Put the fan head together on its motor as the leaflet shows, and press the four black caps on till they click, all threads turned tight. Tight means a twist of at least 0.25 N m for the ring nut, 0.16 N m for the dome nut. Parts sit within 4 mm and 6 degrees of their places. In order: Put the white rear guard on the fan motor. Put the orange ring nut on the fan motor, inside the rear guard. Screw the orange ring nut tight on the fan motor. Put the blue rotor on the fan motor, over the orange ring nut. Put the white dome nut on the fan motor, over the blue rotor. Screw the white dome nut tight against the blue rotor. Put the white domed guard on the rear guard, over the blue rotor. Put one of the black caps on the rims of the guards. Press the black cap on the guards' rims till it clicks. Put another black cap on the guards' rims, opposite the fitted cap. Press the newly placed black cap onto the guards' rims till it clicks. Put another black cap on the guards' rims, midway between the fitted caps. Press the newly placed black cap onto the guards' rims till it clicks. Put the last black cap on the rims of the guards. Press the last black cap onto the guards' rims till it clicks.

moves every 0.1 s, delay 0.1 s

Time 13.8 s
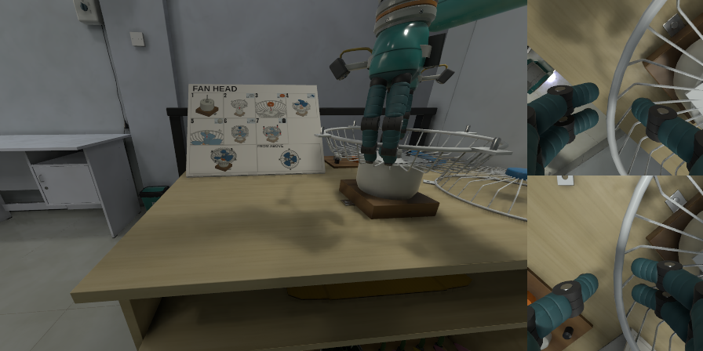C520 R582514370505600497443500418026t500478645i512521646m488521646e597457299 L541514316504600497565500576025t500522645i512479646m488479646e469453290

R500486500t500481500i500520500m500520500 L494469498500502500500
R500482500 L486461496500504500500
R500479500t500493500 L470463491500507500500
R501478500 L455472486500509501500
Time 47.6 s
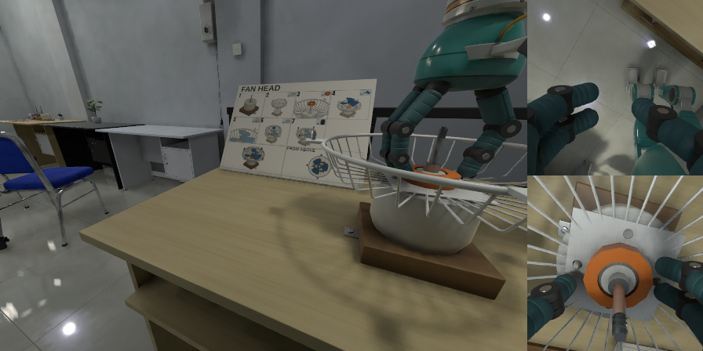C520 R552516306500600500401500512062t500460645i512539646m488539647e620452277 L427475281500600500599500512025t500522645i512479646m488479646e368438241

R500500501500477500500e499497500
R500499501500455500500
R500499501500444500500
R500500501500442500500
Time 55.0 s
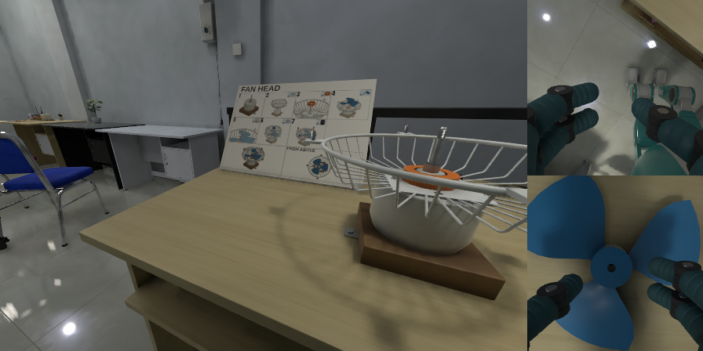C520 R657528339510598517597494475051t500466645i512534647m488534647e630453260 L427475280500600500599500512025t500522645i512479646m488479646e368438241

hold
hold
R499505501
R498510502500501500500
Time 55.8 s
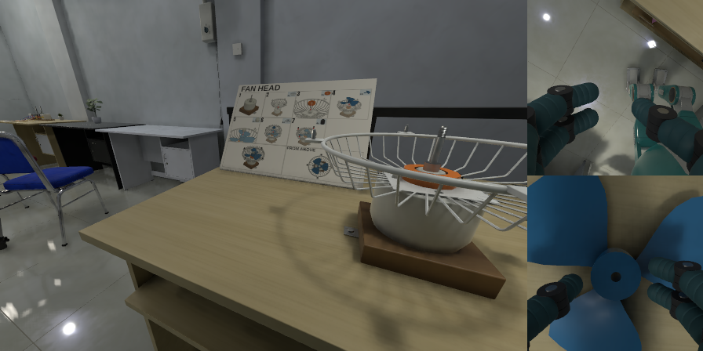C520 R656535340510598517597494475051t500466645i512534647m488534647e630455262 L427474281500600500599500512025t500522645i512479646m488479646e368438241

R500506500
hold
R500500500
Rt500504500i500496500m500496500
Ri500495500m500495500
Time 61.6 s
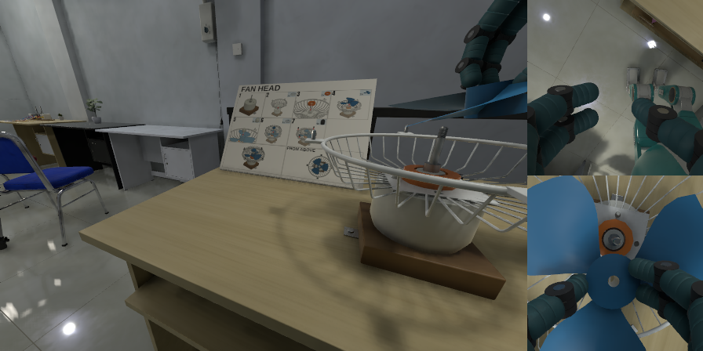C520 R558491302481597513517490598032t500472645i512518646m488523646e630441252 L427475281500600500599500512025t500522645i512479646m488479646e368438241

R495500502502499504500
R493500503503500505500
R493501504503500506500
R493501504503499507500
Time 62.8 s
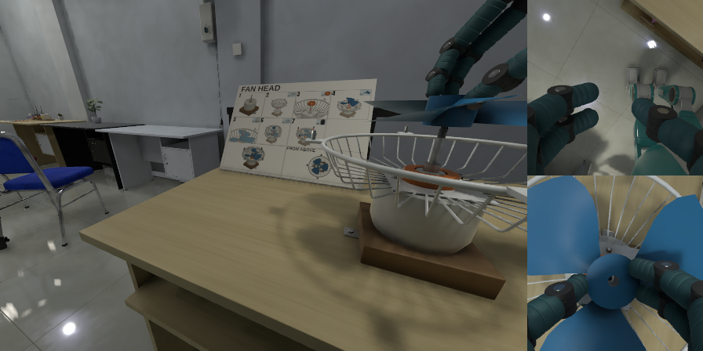C520 R552495305464591521517484597032t500472645i512518646m488523646e631440246 L427475281500600500599500512025t500522645i512479646m488479646e368438241

Ri500494499m500486495
hold
R500500500
hold
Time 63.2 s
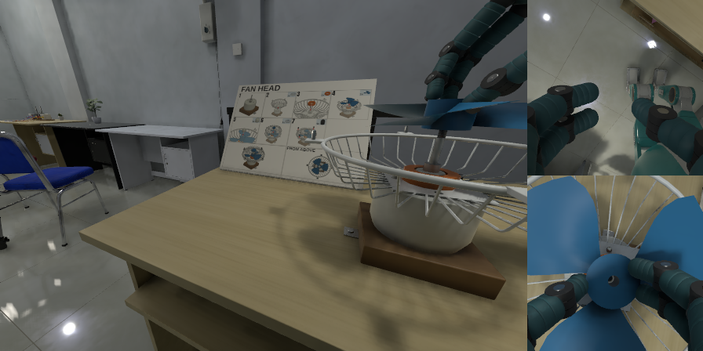C520 R552495306464591521517484597032t500472645i512518647m488523646e631440246 L427475281500600500599500512025t500522645i512479646m488479646e368438241

hold
R500502500
R500504500
R500506500
R500507500
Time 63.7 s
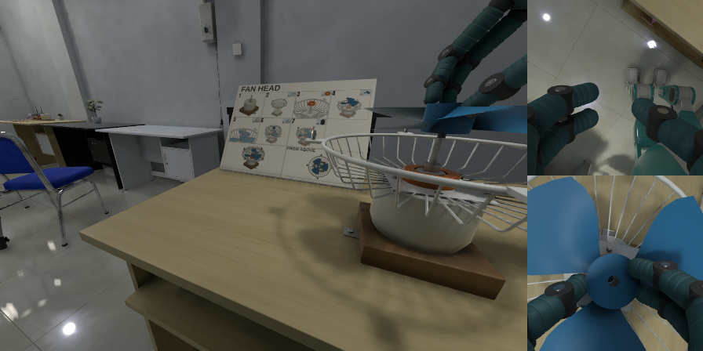C520 R552497306464591521517484597032t500472645i512518647m488523646e631440246 L427475281500600500599500512025t500522645i512479646m488479646e368438241

R500505500
R500503500
hold
hold
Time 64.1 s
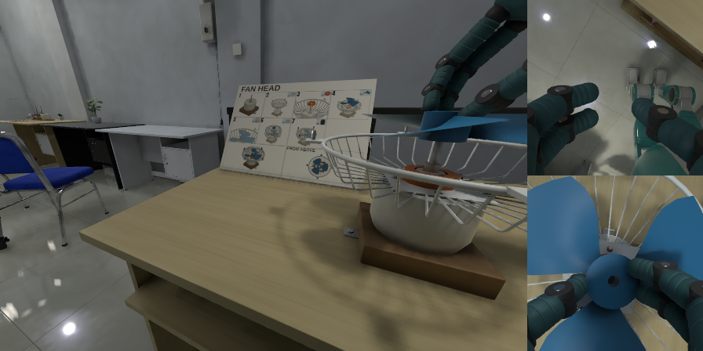C520 R552499306464591521517484597032t500472645i512518647m488523646e631440247 L427475281500600500599500512025t500522645i512479646m488479646e368438241

hold
R500502500
R500506500
R500511499
R500513499
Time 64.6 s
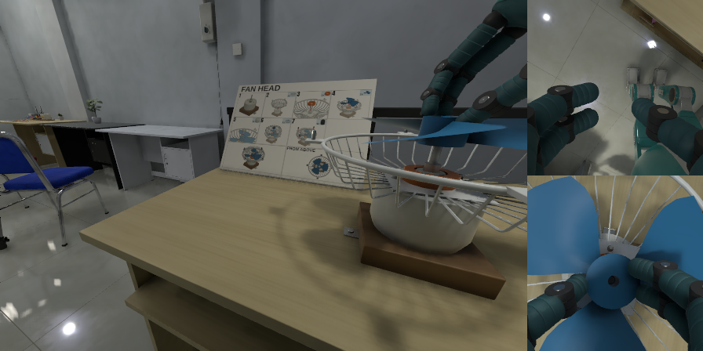C520 R552501306464591521517484597032t500472645i512518647m488523646e631440247 L427475281500600500599500512025t500522645i512479646m488479646e368438241

R500512500
R500510500
R500507500
R500504500
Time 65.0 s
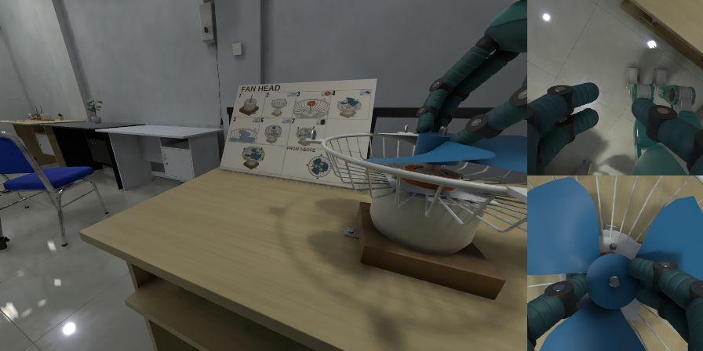C520 R552506305464591521517484597032t500472645i512518647m488523646e631441248 L427475281500600500599500512025t500522645i512479646m488479646e368438241

hold
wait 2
Rt500507499i500497500m500493498
R500501499t500500501i500499500m500499500
R500501498t500498500i500502500m500501500
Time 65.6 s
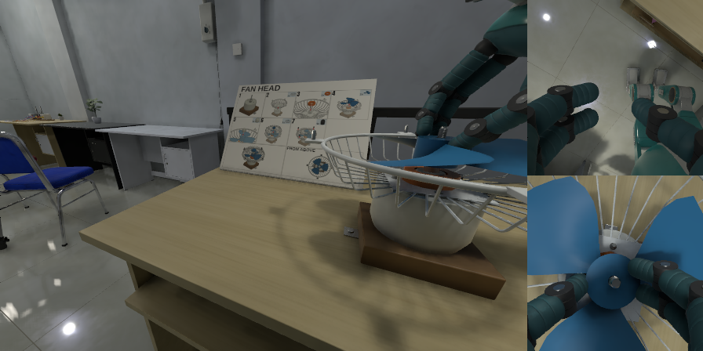C520 R552506306464591521517484597033t500471646i512518647m488523646e631441248 L427475281500600500599500512025t500522645i512479646m488479646e368438241

Rt500497500i500503500m500503500
R499501498t500496500i500505500m500503500
R499501498t500495500i500511500m500506500
Rt500498500i500514500m500506500
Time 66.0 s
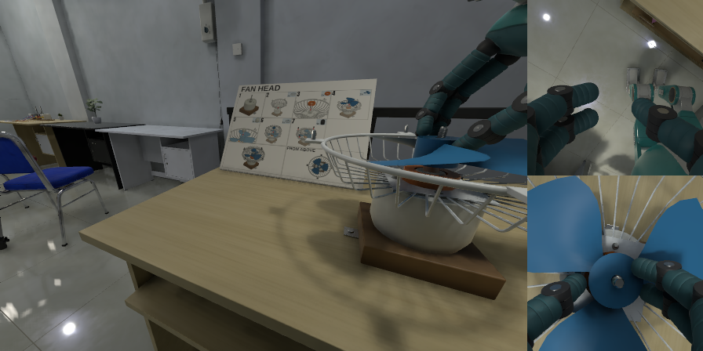C520 R552506305464591521517484597040t500468646i512521647m488528647e631441247 L427475281500600500599500512025t500522645i512479646m488479646e368438241

Rt500500499i500514499m500505499
Ri500505500m500502500
Rt500501500i500500499
Ri500497500m500499500
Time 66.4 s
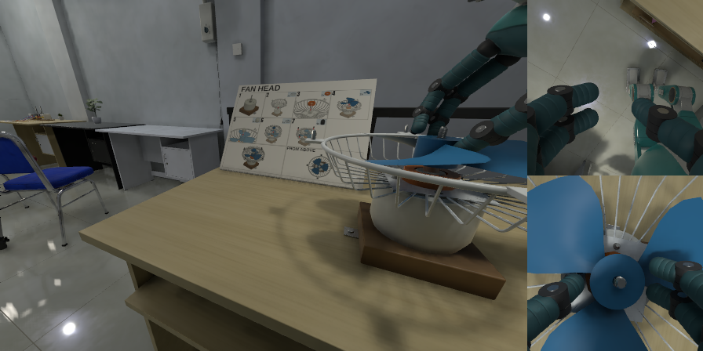C520 R552507305464591521517484597049t500467645i512533646m488533647e631441247 L427475281500600500599500512025t500522645i512479646m488479646e368438241

Ri500498500
R500498500
R500491500
R501480501500502499500
R502464505499515498500
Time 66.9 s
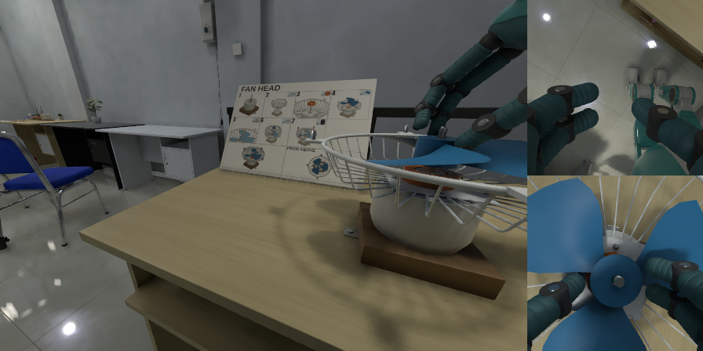C520 R552504305464591521518484597048t500467646i512532646m488532646e631441247 L427475281500600500599500512025t500522645i512479646m488479646e368438241

R505454511497530496500t500504500i500496500m500496500
R514461526495541496500i500498500m500498500
R523476542494547496500t500503500i500497500m500497500e490510540
R528495551493550497500t500504499i500497500m500497500
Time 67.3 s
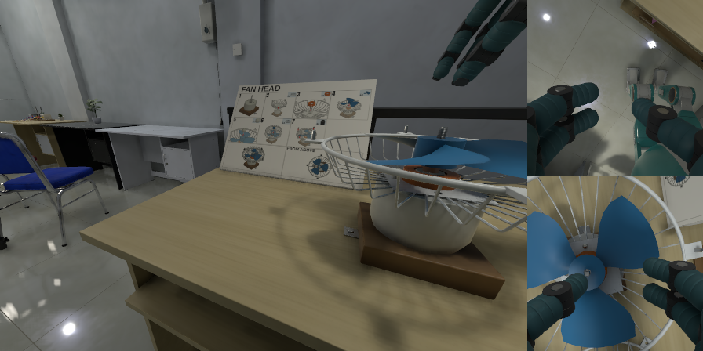C520 R557487313481594529559487580042t500470646i512530646m488530646e630441253 L427475281500600500599500512025t500522645i512479646m488479646e368438241

R529509552493550497500t500508498i500493499m500493499
R529521551493549499500t500499500i500499500m500499500
R529526551493549500500i500501500
R529530549493549501500t500496501
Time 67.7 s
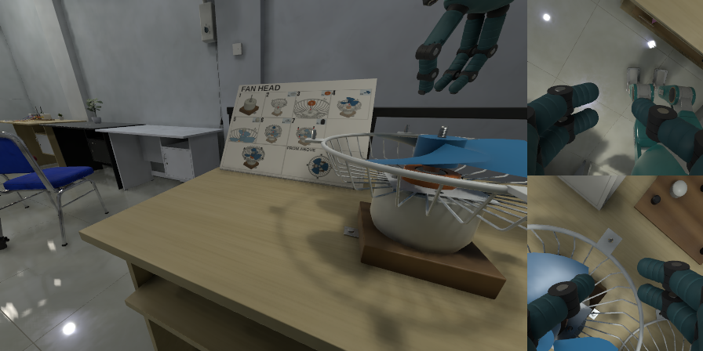C520 R570491334503597524597492521035t500474645i512526646m488526646e624447270 L427474281500600500599500512025t500522645i512479646m488479646e368438241

R528533549494550502500
R528536547495550503500
R528538545496549504500
R527538543497547505500e475517526
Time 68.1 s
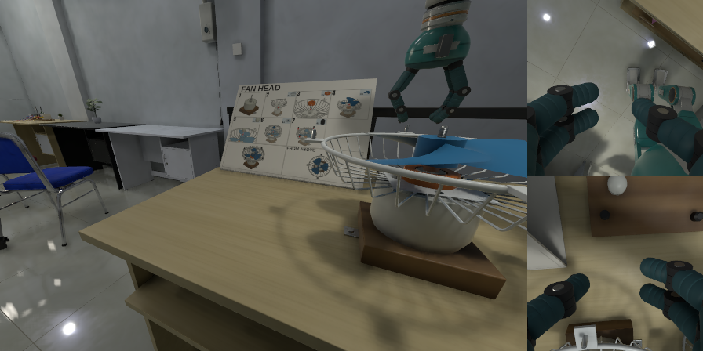C520 R582505354510599508587495450039t500471645i512528646m488527646e615455285 L427474281500600500599500512025t500522645i512479646m488479646e368438241

R525538541498546506500
R522539536500543505500
R520541531501540505500
R516537523501532504500
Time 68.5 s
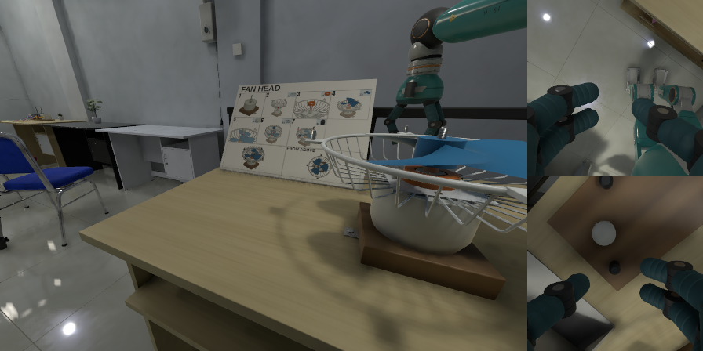C520 R591521370503600499538498408039t500471645i512528646m488527646e603464296 L427475281500600500599500512025t500522645i512479646m488479646e368438241

R509530511501517501500
R503520503501506499500
hold
R501502501501500500500
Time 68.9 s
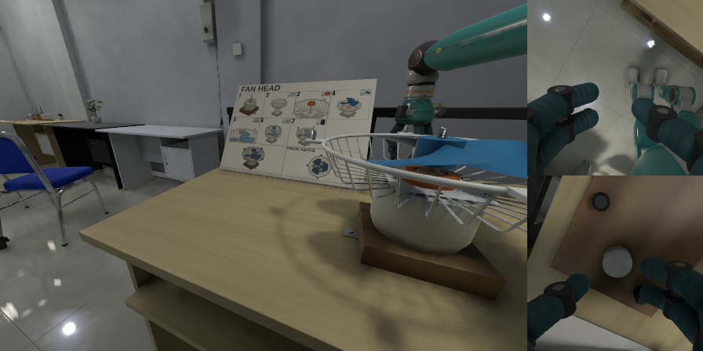C520 R594532375500600499515499401039t500471645i512528646m488527646e596470301 L427475281500600500599500512025t500522645i512479646m488479646e368438241

hold
hold
R500506499
R500512499
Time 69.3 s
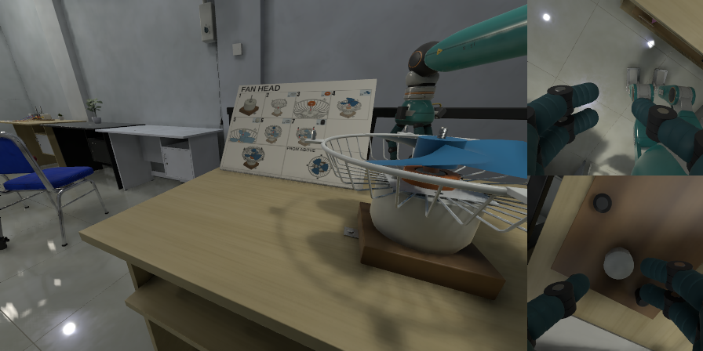C520 R594532375500600500515500401039t500471645i512528646m488527646e596470300 L427475281500600500599500512025t500522645i512479646m488479646e368438241

R501516499
R501518500
R501516499
R500511500
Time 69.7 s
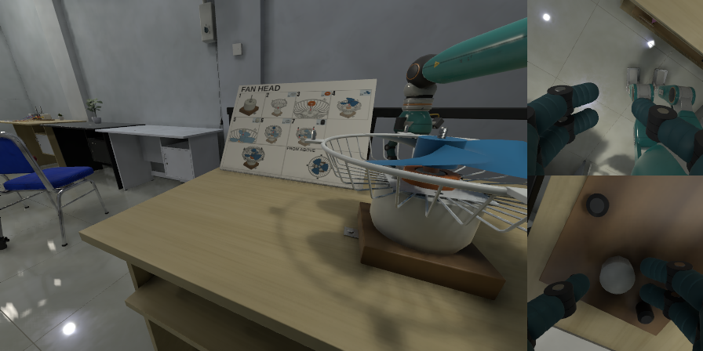C520 R595539375500600500516500401039t500471645i512528646m488527646e596473300 L427475281500600500599500512025t500522645i512479646m488479646e368438241

R500505500
hold
hold
Rt500505500i500496500m500495500
hold
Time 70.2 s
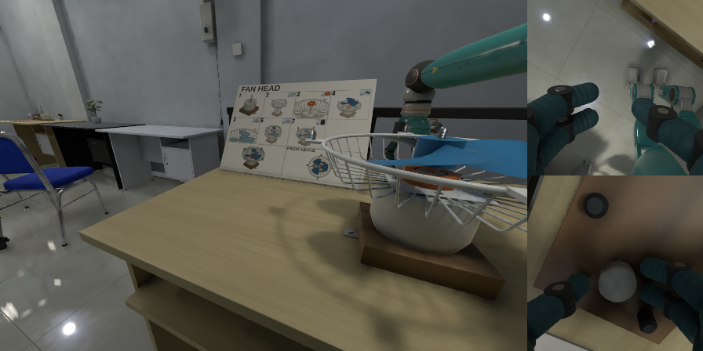C520 R595541374500600500516500401039t500471645i512528646m488527646e595475300 L427475281500600500599500512025t500522645i512479646m488479646e368438241

Rt500505500i500496500
Rt500505500i500496500m500495500
Rt500505500i500496500m500496500
Rt500505500i500496500m500496500
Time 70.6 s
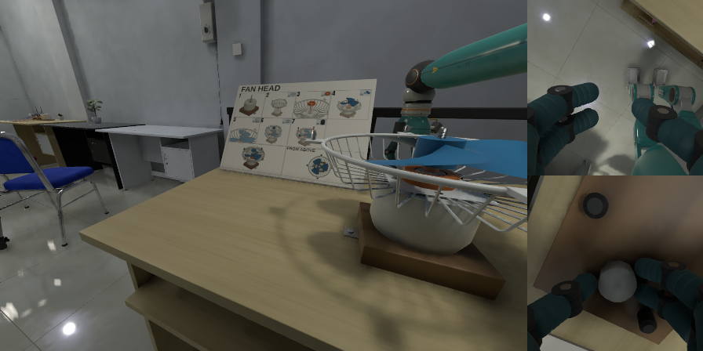C520 R595541374500600500516500401027t500478645i512523646m488521646e595475300 L427475281500600500599500512025t500522645i512479646m488479646e368438241

Rt500502500i500496500m500495500
Rt500499500i500496500m500501500
Ri500496500m500501500
Rt500509497i500496499m500494498
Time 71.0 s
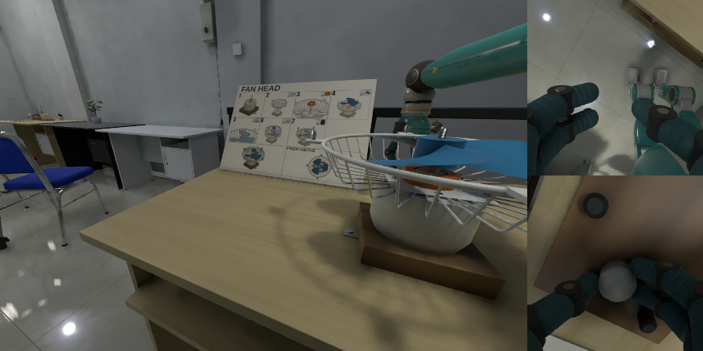C520 R595541374500600500516500401024t500478646i512519647m488520647e595475300 L427475281500600500599500512025t500522645i512479646m488479646e368438241

Rt500518494i500491497m500487496
Rt500515495i500493497m500490497
Rt500514495i500491497m500489497
Rt500514494i500490496m500488496
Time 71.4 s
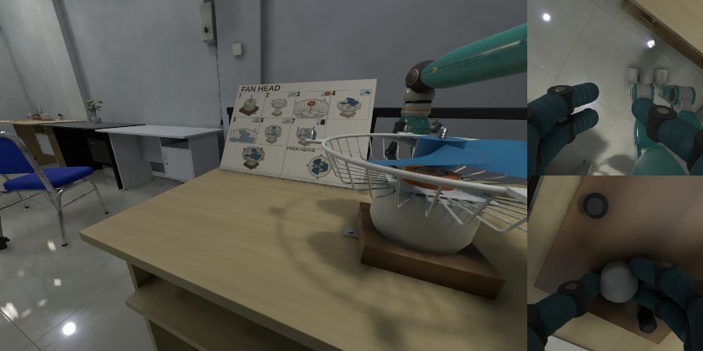C520 R595541374500600500516500401021t500481645i512519646m488520646e595475300 L427475281500600500599500512025t500522645i512479646m488479646e368438241

hold
hold
R500492500m500487496
R500482500
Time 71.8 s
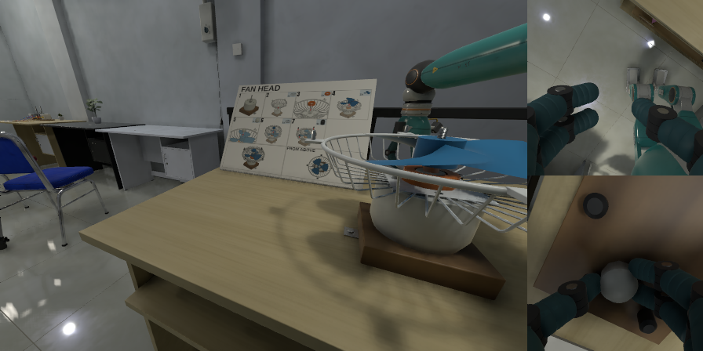C520 R595541374500600500516500401020t500482645i512518646m488520647e595475300 L427475281500600500599500512025t500522645i512479646m488479646e368438241

R499466497
R496454493500499500500
R492450487500489500500
R488454481500477500500
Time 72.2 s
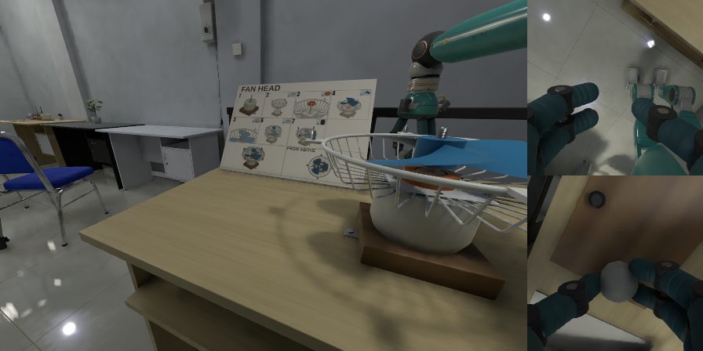C520 R593525372500600500518500402020t500482645i512518646m488520647e599468299 L427475281500600500599500512025t500522645i512479646m488479646e368438241

R486463477500463501500t500515494i500489496m500486495
R485470476499453501500t500517493i500488495m500485494
R485476476499449500500t500519492i500486495m500483494
R484478475499448500500
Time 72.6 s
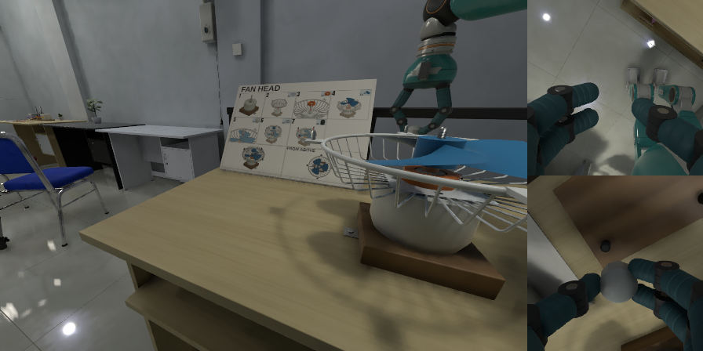C520 R587509363500600501569500428020t500482645i512518646m488519646e608460292 L427475281500600500599500512025t500522645i512479646m488479646e368439241

R483480472499447501500i500486495m500483494
R483482471499447501500
R483484471499448500500
R482486470499448500500
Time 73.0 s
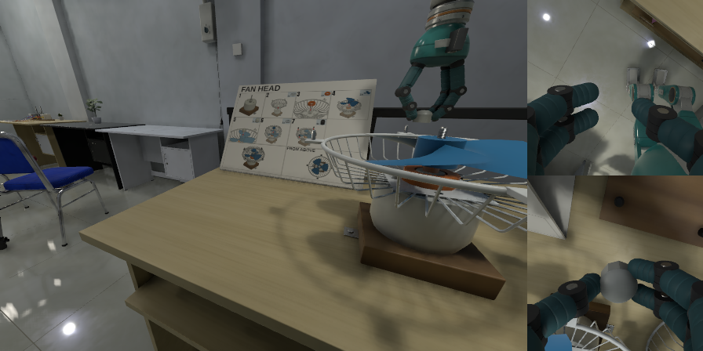C520 R580501351500600500600500499020t500482645i512518646m488519646e613456286 L427475281500600500599500512025t500522645i512479646m488479646e368439241

R481488470499448501500e509492488
R481489470499448501500e507491489
R481490469500447501500
R481493468499447500500
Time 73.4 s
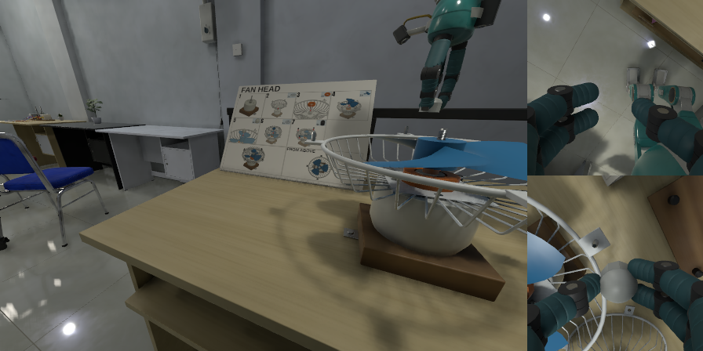C520 R572496337500600500572500569020t500482645i512518646m488519646e617453281 L427475281500600500599500512025t500522645i512479646m488479646e368438241

R481492468499447500500
R481495469499448500500
R480497468499447501500
R480500468499448501500e502496496
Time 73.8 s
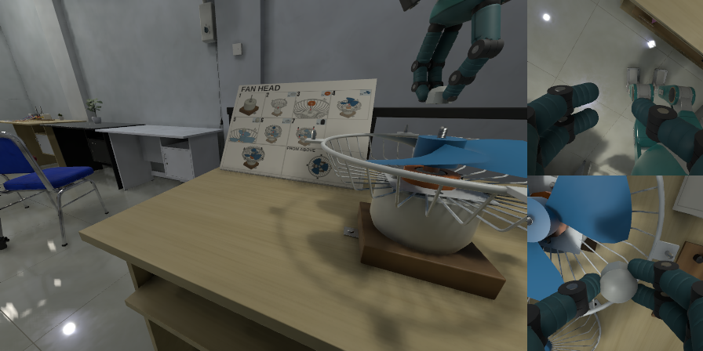C520 R563493324501600500501500600020t500482645i512518646m488519646e620452278 L427474281500600500599500512025t500522645i512479646m488479646e368438241

R481503470499450501500
R484506473500455500500
R489509482500466500500
R494508491499478500500
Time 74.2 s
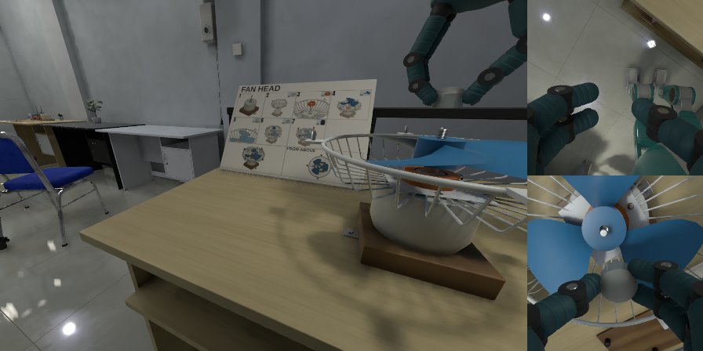C520 R556495311501600501436500577020t500482645i512518646m488519646e620451277 L427475281500600500599500512025t500522645i512479646m488479646e368439241

R498505497499489500500t500517493i500488496m500484495
R500502499t500513495i500491497m500487496
R500500500
hold
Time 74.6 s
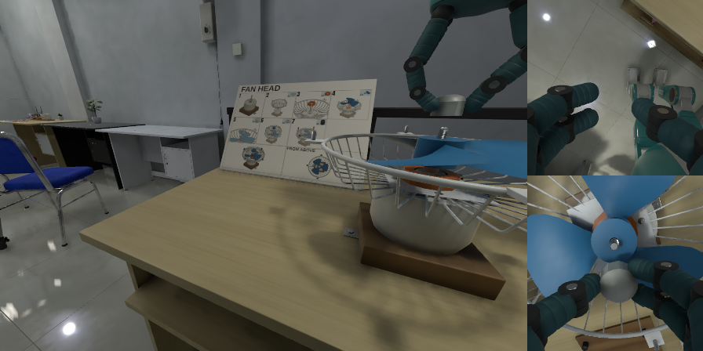C520 R555497310501600500426500567020t500482645i512518646m488519647e620453278 L427475280500600500599500512025t500522645i512479646m488479646e368439241

hold
R499501499500498501500
R497501496500494500500
R496501494500490500500
R494502493500487500500
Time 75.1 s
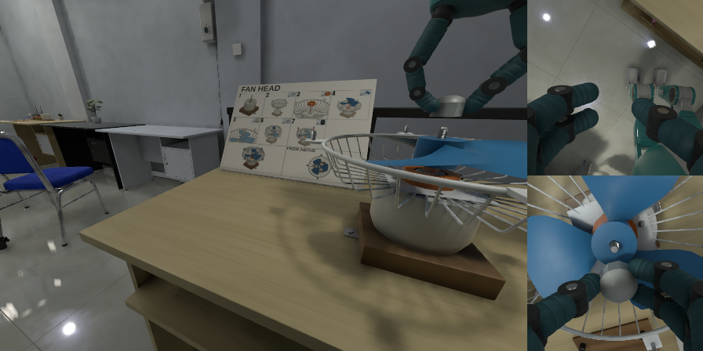C520 R554497309500600500423500564020t500482645i512518646m488519647e620453278 L427475281500600500599500512025t500522645i512479646m488479646e368438241

R494503492500486500500
R495504492500488500500
R497505495500492500500
R498507498
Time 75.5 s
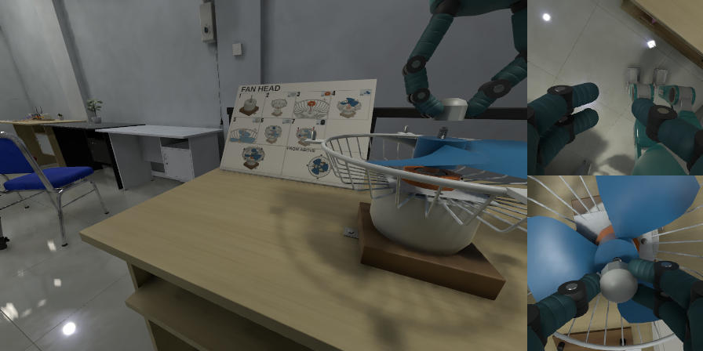C520 R552498306500600500413500549020t500482645i512518646m488519647e620454278 L427475281500600500599500512025t500522645i512479646m488479646e368438241

R499506500
R500505500
hold
hold
